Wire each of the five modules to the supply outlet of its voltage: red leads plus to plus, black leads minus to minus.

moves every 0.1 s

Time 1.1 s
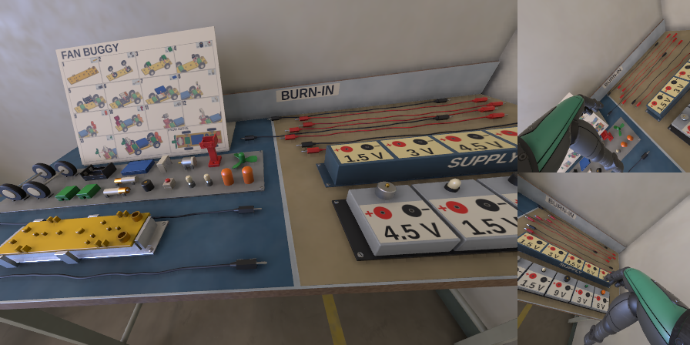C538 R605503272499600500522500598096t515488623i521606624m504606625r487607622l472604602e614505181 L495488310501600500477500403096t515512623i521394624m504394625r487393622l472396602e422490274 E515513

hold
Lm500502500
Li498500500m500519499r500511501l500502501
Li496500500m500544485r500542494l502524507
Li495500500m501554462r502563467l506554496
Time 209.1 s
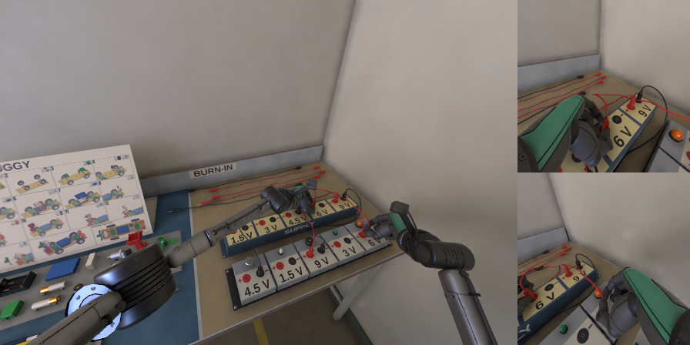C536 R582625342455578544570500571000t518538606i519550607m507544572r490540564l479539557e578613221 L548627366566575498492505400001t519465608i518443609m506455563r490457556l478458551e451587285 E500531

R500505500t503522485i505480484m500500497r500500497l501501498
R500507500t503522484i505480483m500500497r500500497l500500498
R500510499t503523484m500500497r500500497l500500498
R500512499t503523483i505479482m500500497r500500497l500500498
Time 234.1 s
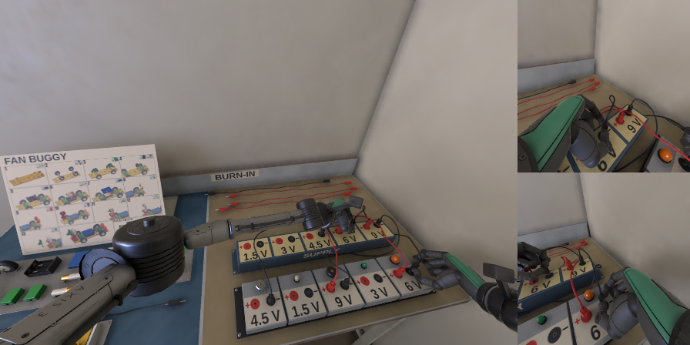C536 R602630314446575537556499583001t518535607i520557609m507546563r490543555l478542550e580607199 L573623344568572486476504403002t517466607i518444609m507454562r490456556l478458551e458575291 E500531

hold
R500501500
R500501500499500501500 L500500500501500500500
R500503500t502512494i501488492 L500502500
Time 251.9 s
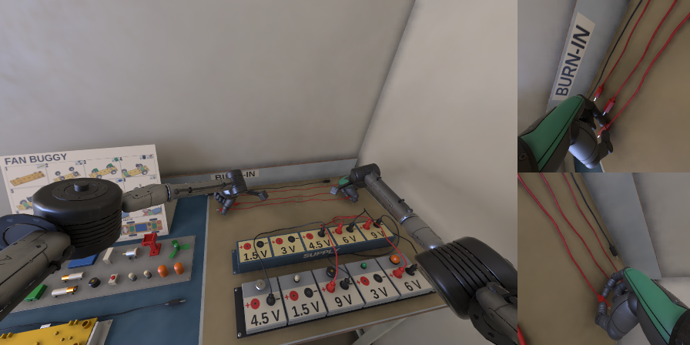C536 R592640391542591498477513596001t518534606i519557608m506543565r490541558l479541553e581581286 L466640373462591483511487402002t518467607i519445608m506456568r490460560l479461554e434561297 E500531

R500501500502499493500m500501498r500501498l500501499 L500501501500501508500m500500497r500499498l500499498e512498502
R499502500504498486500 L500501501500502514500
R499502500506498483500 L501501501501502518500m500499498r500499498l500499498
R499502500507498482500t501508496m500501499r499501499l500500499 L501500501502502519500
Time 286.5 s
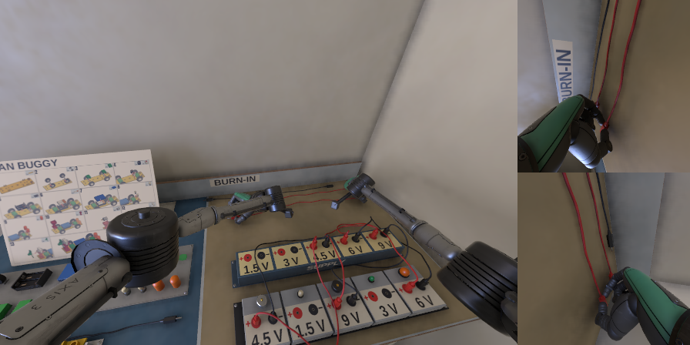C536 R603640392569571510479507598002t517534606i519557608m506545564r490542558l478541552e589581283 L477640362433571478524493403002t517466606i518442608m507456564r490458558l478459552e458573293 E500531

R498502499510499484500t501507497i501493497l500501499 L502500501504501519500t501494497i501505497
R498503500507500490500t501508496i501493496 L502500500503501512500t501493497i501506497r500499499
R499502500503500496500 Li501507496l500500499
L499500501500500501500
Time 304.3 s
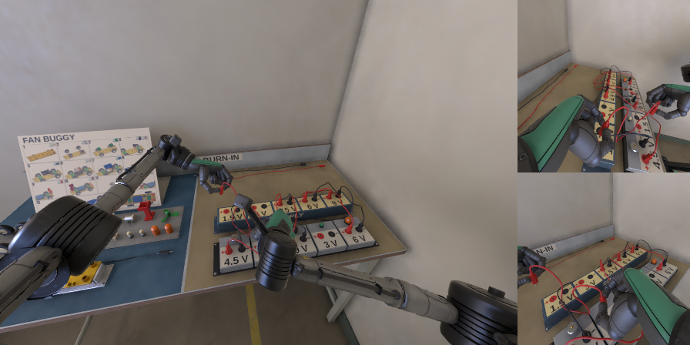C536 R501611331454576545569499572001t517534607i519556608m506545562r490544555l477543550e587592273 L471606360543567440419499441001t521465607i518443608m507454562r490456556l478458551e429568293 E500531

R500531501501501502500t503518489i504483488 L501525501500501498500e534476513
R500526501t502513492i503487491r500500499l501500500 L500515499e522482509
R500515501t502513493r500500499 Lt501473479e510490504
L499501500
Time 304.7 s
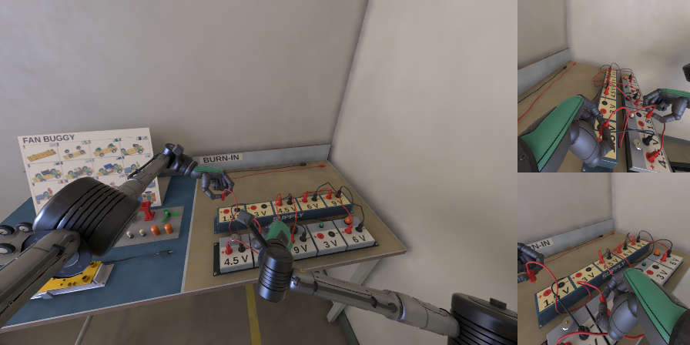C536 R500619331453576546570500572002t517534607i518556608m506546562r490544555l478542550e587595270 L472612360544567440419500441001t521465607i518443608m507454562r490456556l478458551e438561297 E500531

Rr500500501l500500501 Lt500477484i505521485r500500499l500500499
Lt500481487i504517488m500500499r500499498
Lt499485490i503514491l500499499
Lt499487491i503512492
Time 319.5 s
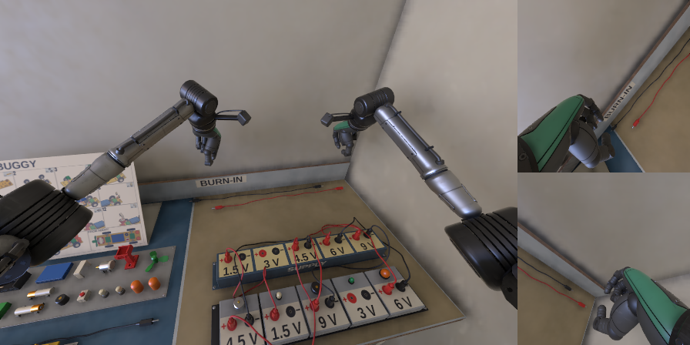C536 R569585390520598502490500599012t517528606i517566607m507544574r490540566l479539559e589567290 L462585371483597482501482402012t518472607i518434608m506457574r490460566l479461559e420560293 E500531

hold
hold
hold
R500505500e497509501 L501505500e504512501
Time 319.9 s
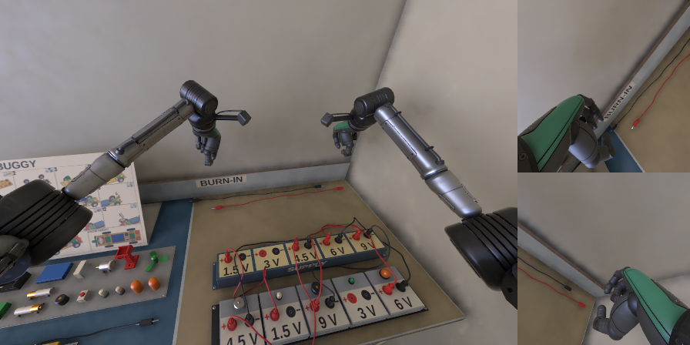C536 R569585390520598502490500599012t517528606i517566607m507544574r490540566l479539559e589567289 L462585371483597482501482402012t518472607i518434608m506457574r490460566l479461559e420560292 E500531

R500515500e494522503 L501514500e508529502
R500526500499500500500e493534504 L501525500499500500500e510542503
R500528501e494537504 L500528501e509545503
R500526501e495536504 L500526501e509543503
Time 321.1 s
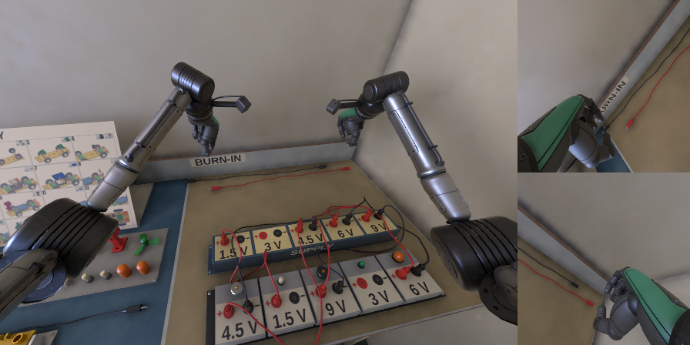C540 R569582383520598502490500599012t517528606i517566607m507544574r490540566l479539559e585573285 L463582364483597482501482402012t518472607i518434608m506457574r490460566l479461559e428571288 E500531

R511484510499498498500 L499485502500499502500
R517479514499496495500 L499480503501497505500
R520485516498495493500 L498485503501496508500
R523501519497493491500 L498501503501495510500
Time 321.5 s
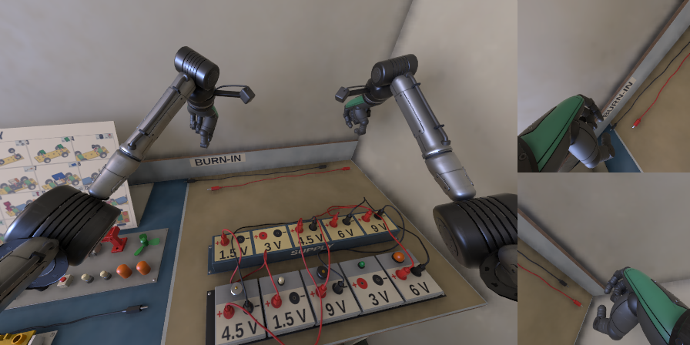C540 R576576389527596501484503599012t517528606i517566607m507544574r490540566l479539559e583565289 L462575365477596482507483402012t518472607i518434608m506457574r490460566l479461559e430566291 E500531

R524519520496493491500 L498519504501495510500
R521536517497494492500 L499537503501496508500
R515545512498495493500 L499546502501497507500
R510551508499495494500 L499551501501497505500
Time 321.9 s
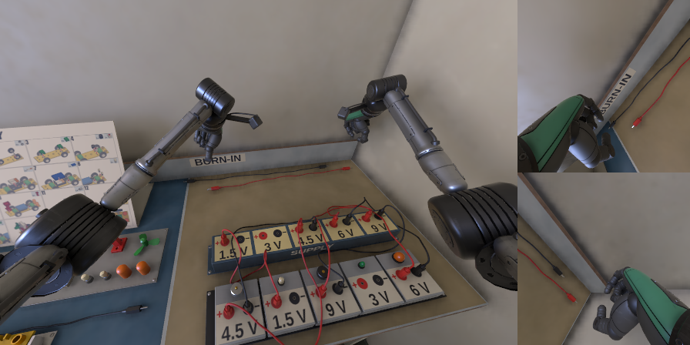C540 R584590395537593499476510597012t517528606i517566607m507544574r490540566l479539559e581562291 L461591366467592481514485402012t518472607i518434608m506457574r490460566l479461559e431570289 E500531

R507550506499496495500 L499550500501497504500
R506547503499497496500 L499547500500498504500
R503541502499498497500 L500542500500499503500
R502534501499498498500 L500534500501499502500
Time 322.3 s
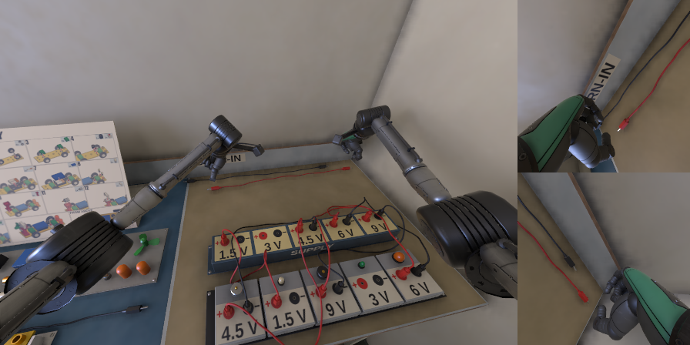C540 R586607396541591499473513596012t517528606i517566607m507544574r490540566l479539559e579566291 L460607367463591480518486403012t518472607i518434608m506457574r490460566l479461559e432577286 E500531

R501527501 L500527499501499502500
R501521500 L500521499
R500517500 L500517499
R500510500 L500510500
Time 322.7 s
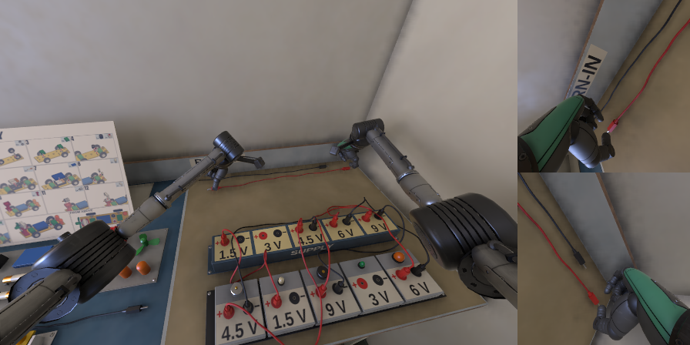C540 R587617397542591499472514595012t517528606i517566607m507544574r490540566l479539559e577568291 L460618366462590480519487403012t518472607i518434608m506457574r490460566l479461559e433581284 E500531

R500505499 L500504500
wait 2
R500499500
hold
R500500500
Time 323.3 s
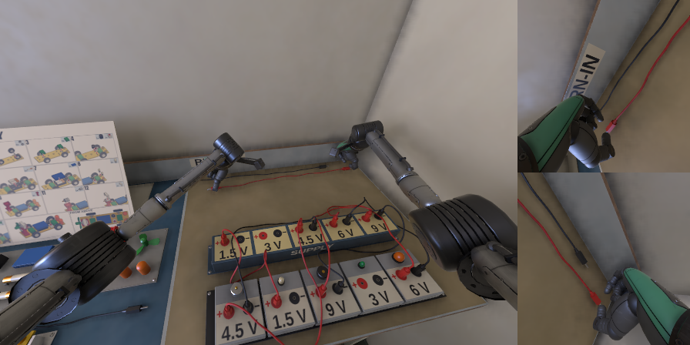C540 R587618397542591499472513595012t517528606i517566607m507544574r490540566l479539559e576568291 L460618366462590480519487403012t518472607i518434608m506457574r490460566l479461559e433581284 E500531

R500504500501499499500 L498504500500499499500
R500509501 L497508501500498499500
R501513501 L498511501e498501500
R500512501 L500511500
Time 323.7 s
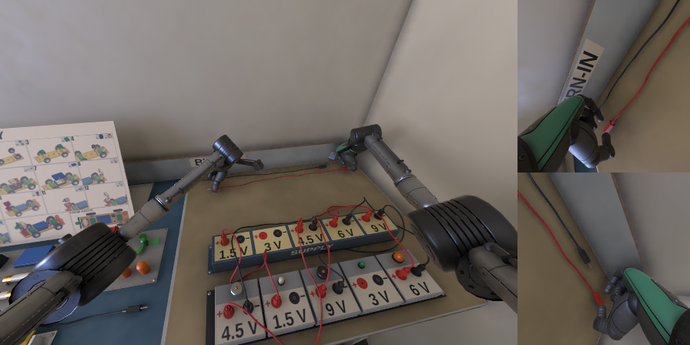C540 R587620397543590501472513595012t517528606i517566607m507544574r490540566l479539559e576569291 L460621367463591480520487403012t518472607i518434608m506457574r490460566l479461559e433581284 E500531

R499510499 L500509500
R498505499 L502505500
L502502500
hold
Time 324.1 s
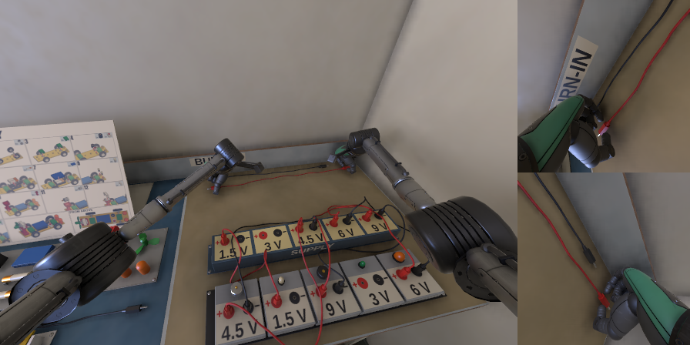C540 R586623397543590501472513595012t517528606i517566607m507544574r490540566l479539559e575569290 L460623367463591480520487403012t518472607i517434608m506457574r490460566l479461559e433581284 E500531

Ri500500501
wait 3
Rt500505500i500495500 Lt500495500i501505500
R500500500
Ri501495500 Li501505500
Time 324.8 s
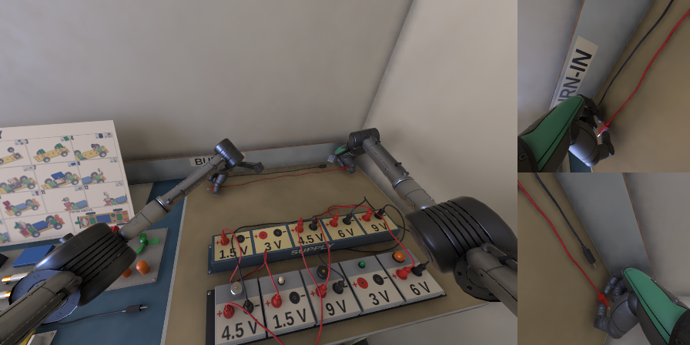C540 R586623397543590501472513595007t517531606i518563608m507544574r490540566l479539559e575570290 L460623367463591480520487403007t518469607i518437608m506457574r490460566l479461559e433581284 E500531

Ri501495500 Lt500498500i501505500
Rt500501500i501495500 Li501505500
Rt500502500i500495500 Lt500498500i500505500
Rt500503500i500495500 Lt500497500i500505500
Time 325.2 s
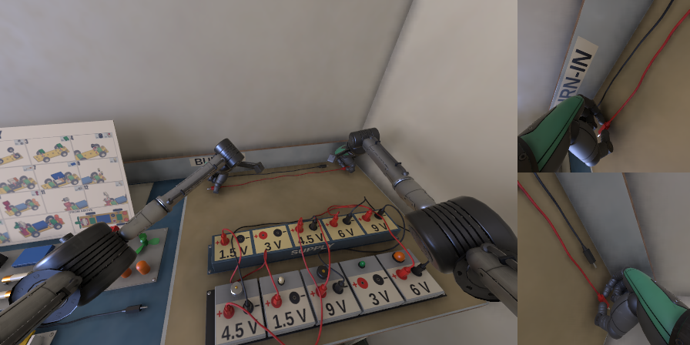C540 R586623397543590501472513595002t517534607i518558608m507544574r490540566l479539559e575569290 L460623367463591480520487403002t518467607i519441608m506457574r490460566l479461559e433581284 E500531

Rt500500499i500498499 Lt500498500i500505500
Rt501502498i501497497m500500498r500500498l500500499 Lt500499498i500503498m500500499
Rt501503498i501496497m500500497r500500497l500500498 Lt500496497i501505496m500500497r500500497l500500498
Rt501506498i501495498m500500497r500500497l501500497 Lt501493496i502507495m500500497
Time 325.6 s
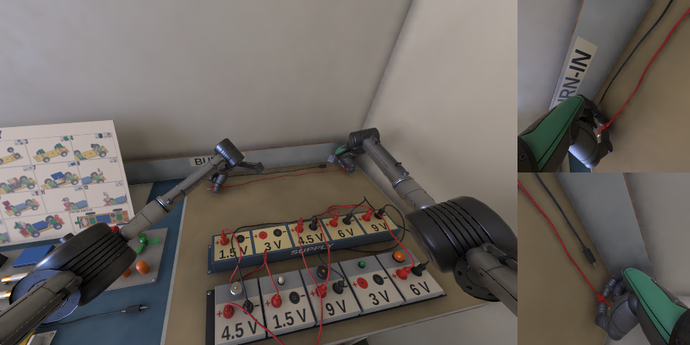C540 R586623397543590500472513595002t517533606i519557607m507544573r490540564l479539558e575569290 L460623367463591480520487403002t517467606i518443608m506457573r490460565l479461559e433581284 E500531

Rt501506497i501494498m500500497r500500497 Lt501495497i501504497m500500497r500500497l501500497
Rt500504498i500496499m500500497r500500497l501501498 Lt500498498i500502499m500500497r500500497
Rm500500497r500500497l500500498 Lm500500497r500500497l500500498
Rm500500497l500500498 Lm500500497r500500497l500500498
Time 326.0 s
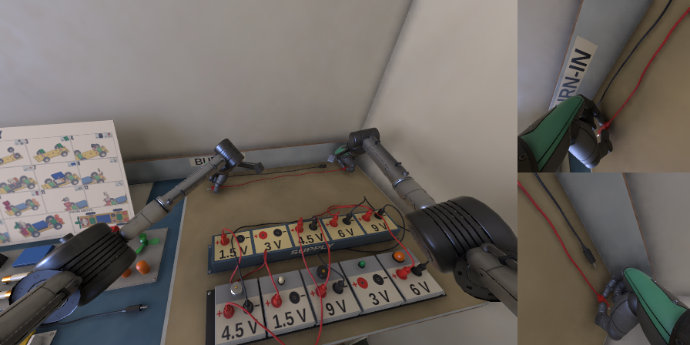C540 R586623397543590501472513595002t517534606i518557608m507544569r490540561l479540555e575569290 L460623367463591480520487403001t517466606i518442607m506457569r490460561l479460556e433582284 E500531

Rm500500497r500501498l500501498 L500499500m500500497l500500498
R500500500501499496500m500500497 L500499500500500504500
R499500500503498490500 L501500500499501511500m500499498r500499499l500499499
R499501500506498485500r499501499 L502501500499502516500
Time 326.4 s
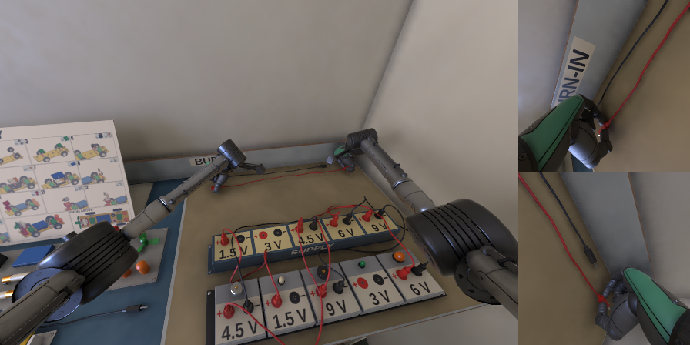C540 R586623397548588503471513595002t517534606i518557608m507544565r491541559l479541553e576571289 L460623367457588479521487403001t517466606i518442608m506456566r490460559l479460554e435581284 E500531

R499501499507498483500t501504498i501496498 L502500500499502519500t501498499i501504498l500499499
R499502499508498483500t501505497i501495497r500501499l500501499 L501501501500502519500r499499499
R498502499510498483500t501506497m500501499r500501498 L501501501501502519500m500500499l500499499
R498503499511498483500i501494497m500501498l500501498 L501501500502502520500t501496498i501505498r500499498l500499499
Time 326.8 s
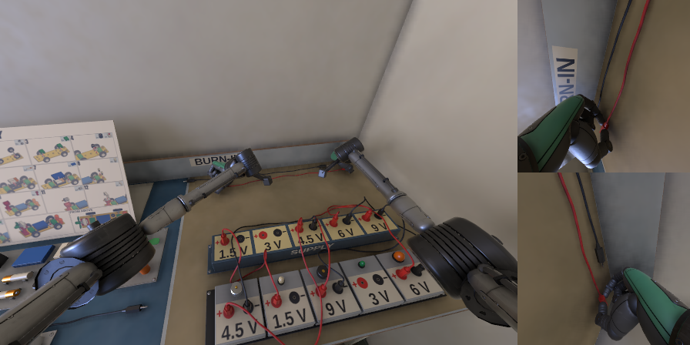C540 R587622397567573514471508596002t517534606i518557608m507544565r490542558l479541552e578578285 L460623367435574480521492403002t518466606i519443608m506456565r490459558l478459553e442579287 E500531

R498503499512499484500t501507496i501493496r500501498 L502501500504501520500i501506497m500499499r500499498l500499499
R498502500510499488500t501508496 L501501501504501516500t501495498m500499499l500500499
R499502500505500493500 L501501501t501494497i501507496r500499499
hold
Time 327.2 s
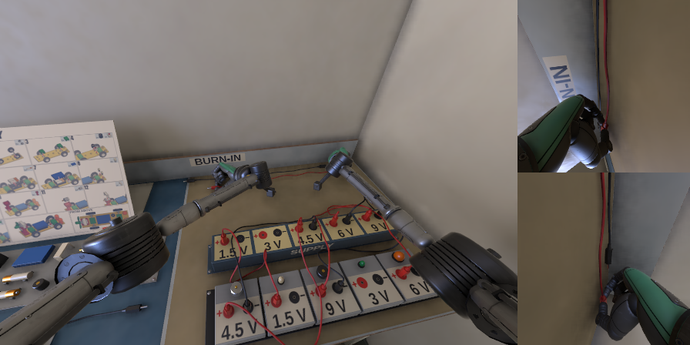C540 R586622397577559524471500596002t517534606i518557608m507545563r490543556l478542551e579583282 L460622367421559484520500402002t518466606i519443607m506455563r490458556l478458551e449578287 E500531

Ri502492496 Lm500500499
R500501501500500500500
hold
R500500500t502511495i501489494r499500501 Lt501490495i502510495m500500501
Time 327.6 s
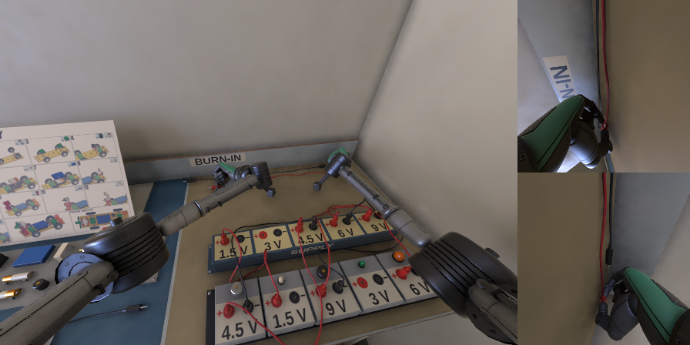C540 R587622397578558524471500596002t517534606i520557608m507545563r490543556l478542551e579583282 L460622367421559484520500402002t518466606i519443607m506455563r490457556l478458551e449578287 E500531

R499499500t503518490i502484489m500500501l500499501 L500499501t502483490i503516489r500500501
R499496501t504518489i504483488r500500501 L500496501t503479487i504519486
R499493501t504519489i504482488 L501493500r499500500
R498489500t503515492i503486491m500500499r500501499l500501499 L502489500t502482490i503517489m500500499r500499499l500500499
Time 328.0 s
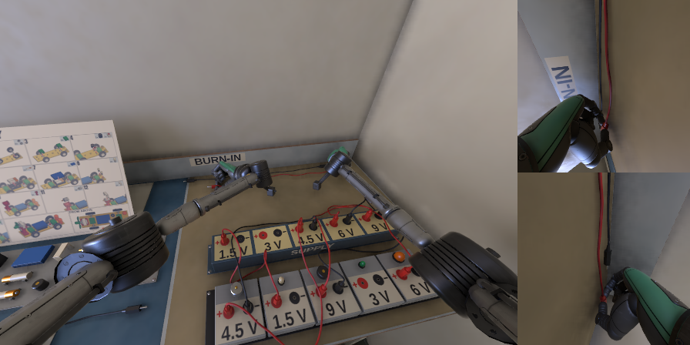C540 R586621397578558523471500596001t517534606i519557608m507545564r490542557l478541552e579582282 L460621367421559484520500402002t518466606i519443608m506455564r490457557l478458551e448578287 E500531

R498485499t502512494i502489494 L503485500t501487493i502513493m500500498r500499498l500499499
R497484499e506495501 L503485500t501489495i502511495
R498489499t501512494e505495501 L502490500i502510494
Re502498500
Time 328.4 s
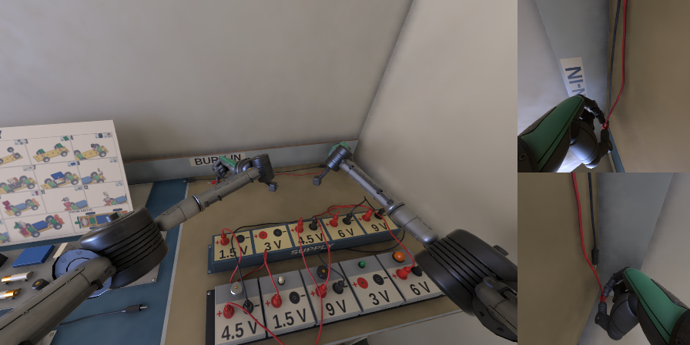C540 R585616397578558523471500596001t518534607i519556608m507545563r490543556l478542551e581581282 L461616367421559484520500402001t518466606i520443608m506455562r490456555l478457550e448576288 E500531

L500499500
hold
hold
R498496499 L502495500
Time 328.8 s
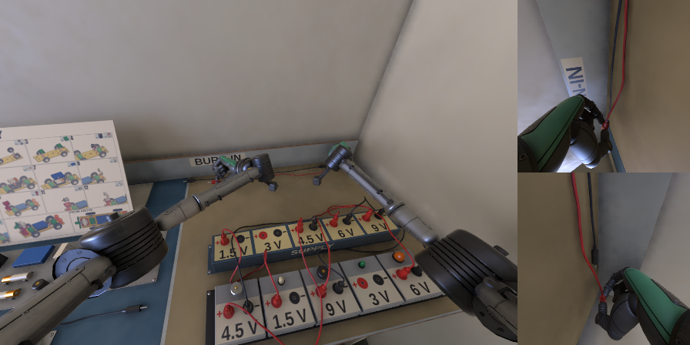C540 R585616397578558523471500596001t517534607i519556608m507545563r490543556l478542551e581581282 L461616367421559484520500402002t518466607i518443608m506455562r490456555l478457550e448576288 E500531

R496491499t502513493i502487492 L504491500t502487493i503512492m500500501r500500501l501501501
R495486497501501502500t502514493 L506486501501499499500
R494483496501501504500 L507484500502498497500
R493479493501503508500t502514492 L509478500505496493500
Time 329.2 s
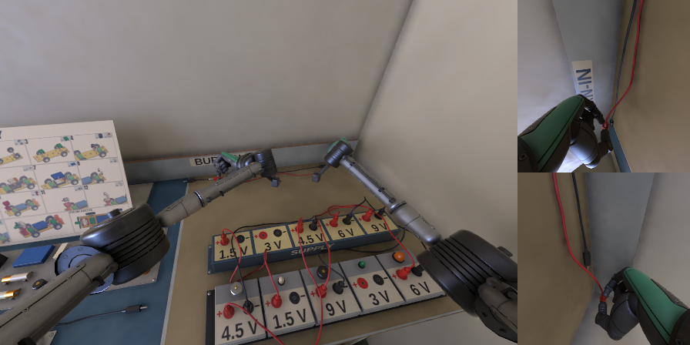C540 R583611396576560523472499596001t518534607i518556608m507545563r490543556l478542551e582581282 L463611368422561483522501402002t518466607i518444608m506455562r490456556l478458551e449575289 E500531

R492474490502505512500 L512474498508495490500
R492471486503507515500 L514472497510493488500e497492504
R493471482503507516500t502515491i503486491 L515472495511493486500e497493503
R494472480502507517500t503518489i504483489 L516472494511493485500e498495502
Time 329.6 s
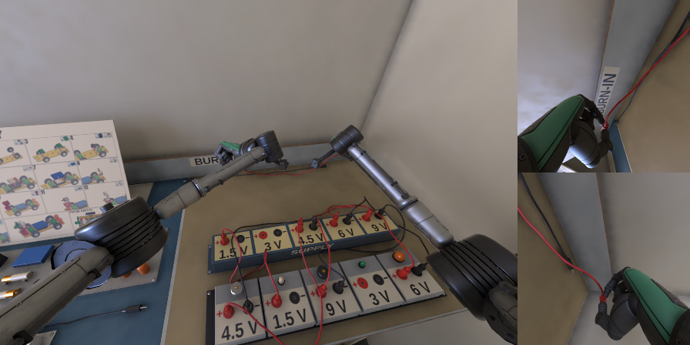C540 R580601390565573520481491598001t518534607i518556608m507545563r490543556l478542551e586581280 L469601367435574486531509405002t518466607i518444608m506455562r490456556l478458551e448572290 E500531

R495472478502507517500t503521487i505481487 L516472493511493486500
R496473475502508517500t503523485i505479484 L516473492511492486500
R496472474503508517500t503525482i505477482 L517472492512492486500
R496472474503508517500t504527480i506475480 L519472492512493486500e512508496
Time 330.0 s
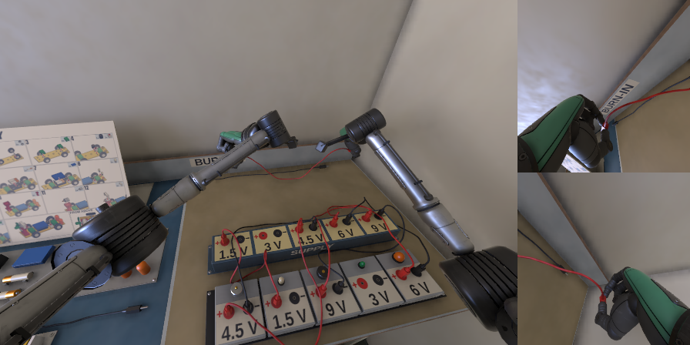C540 R577591381547587517494484599001t518534607i519556608m507545563r490543556l478542551e589583276 L477590364452588494543517411002t518466607i518444608m506455562r490456556l478458551e448572290 E500531

R496472474503507517500 L519472492511493486500e525518489
R496471473502507517500i506475479 L518472491510493486500t501485492i503514491e534521485
R496471473502507517500t504527480 L518472491511493486500t502483490i504516489e534515485
R495471473502508517500 L518472491511492486500t502480488i504518487e530509488
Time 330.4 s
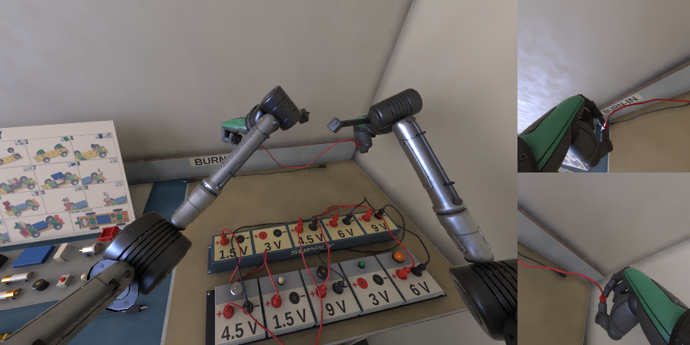C540 R575579370527595517507481598001t518535607i519557609m507545563r490543556l478542551e591584273 L485579362471596505556521419002t518466607i518444608m506455563r490456556l478458551e459578286 E500531

R495472473502508517500 L518472491511492486500t503478485i505520484e527504490
R495474474502507517500 L517474491511493486500t503475483i506522482e523502492
R496474476503507518500 L516474492512493486500r500500499e519499493
R496476478503508518500 L515477493512493486500t502479487i505519486m500500499l500499499
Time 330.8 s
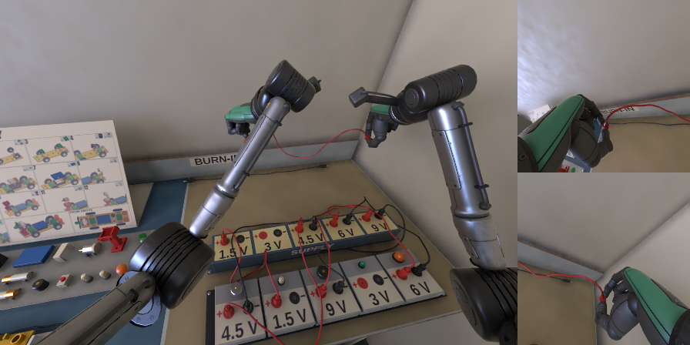C540 R573569359505598518522481596001t518535607i519557609m507545563r490543556l478542551e591586272 L492568359490598518568520429001t518466607i518444608m506455563r490456556l478458551e469579282 E500531

R496478479502508517500 L514479493512492486500t501483490i504516490m500499498r499499498
R497482482502507517500 L512482494511493486500t501487492i503513492m500500499e507500497
R498485485503507517500 L509485495511493486500e502501499
R498489489502506515500t503526481i506476480 L507488496509494488500m500500501r500501500e498502500
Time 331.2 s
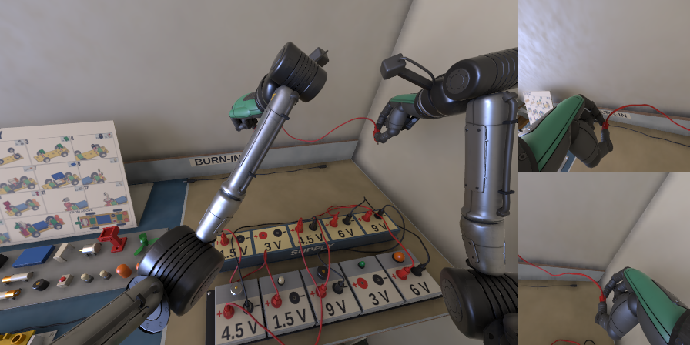C540 R571562352485596522535484592001t518535607i519557609m507545563r490543556l478542551e588588273 L497562357504595532577517439002t518466607i518444608m506454561r489456555l478457550e472579281 E500531

R498492492501505511500t503522485i505479484m500500499r500500499 L505492497508495490500e497502500
R499495496501503507500t502518488i504482488m500501498r500501498l500501499 L503495499505497494500e498501500
Rt501514491i503486491
Rt501514492l501500500
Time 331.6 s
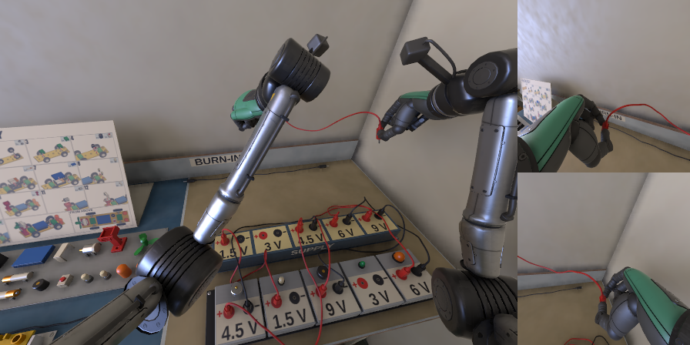C540 R570559350473593525542488590002t518534607i518556609m507546561r490544555l477543550e585590273 L499558357513590542583514446002t518466607i518444608m506454562r490457555l478457550e472580281 E500531

Ri503487491m500499501r500500501
hold
hold
B497502498
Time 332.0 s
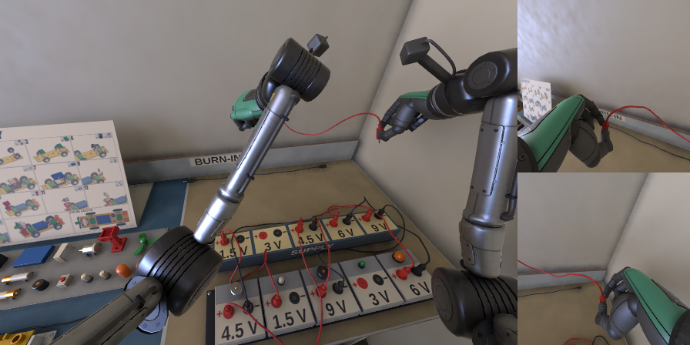C540 R570559350473593525542488590001t517534607i518556609m507545562r490544556l478543550e585590273 L499558357513590542583513445002t518466607i518444608m506454562r490457555l478457550e472580281 E500531

B490507494
B481516487
B471524480
L497497495 B463531473
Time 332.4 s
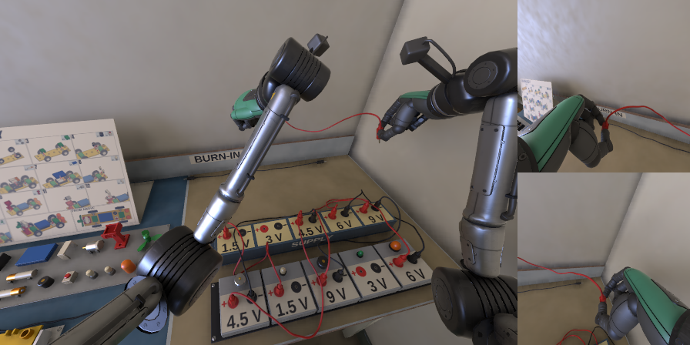C540 R570559350473593525542489590001t517534607i518556609m507545562r490544556l478543550e585589272 L499559357512590541583514445002t518466607i518444608m506454562r490457555l478457550e471579280 E500531

B458536470
B456538468
B457537469
Lt500487493m500501501r500500501l501501501 B460534471
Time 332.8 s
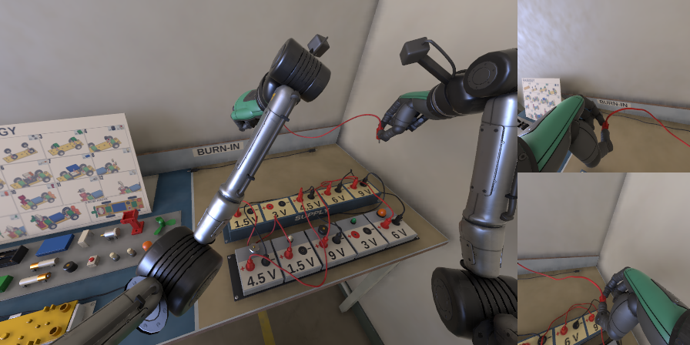C540 R570559350473593525542488590001t517534607i518556609m507545562r490544556l478543550e586590273 L500558357513590542583514445002t518466607i518444608m506454562r490457555l478457550e472580281 E500531

B465529475
B473523481
B483514488
B493506495
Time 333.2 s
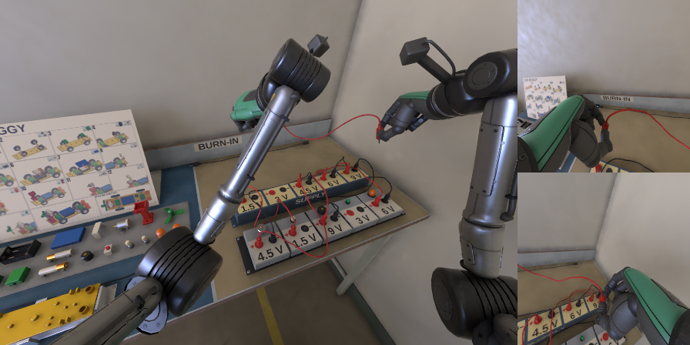C540 R570558350473593526542487590001t517534607i518556609m507545562r490544556l478543550e586590274 L500558357513590542583514446001t518466607i518444608m506455563r490457556l478458551e472580282 E500531

hold
R503502503
hold
hold
